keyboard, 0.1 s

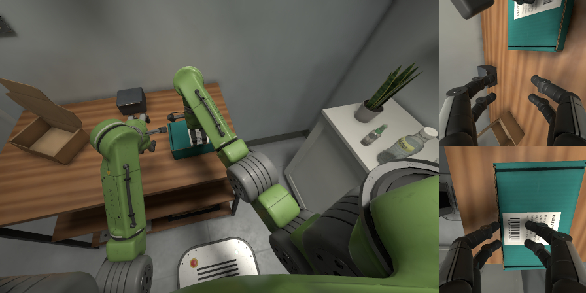R -86 565 429, -1 100 2, -25 -2 97, 42, tips 18 -29 147, 18 29 147, -18 29 147, -18 -29 147. L -261 493 387, -17 73 66, 18 68 -71, 60, tips 19 38 146, 18 -38 146, -18 -38 147, -18 38 146. Base. Head -12 56. Camera 1467, 0 83 56, 100 0 0

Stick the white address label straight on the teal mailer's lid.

R> d13 r11 w3 z17
